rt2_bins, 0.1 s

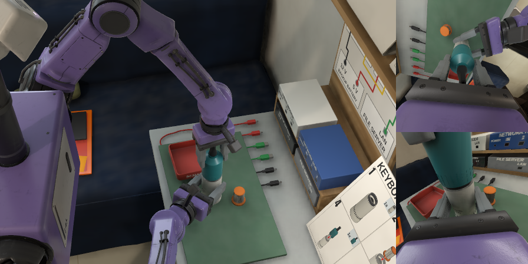R 450 236 74, 59 78 -19, 80 -60 0, 55. L 448 235 184, 0 -1 -100, -94 -33 0, 53. Camera 356 -673 1314, 4 66 -75, 100 -5 1

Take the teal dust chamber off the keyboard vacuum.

0 128 128 128 128 128 128 133 129 128 138 126 128 142 137
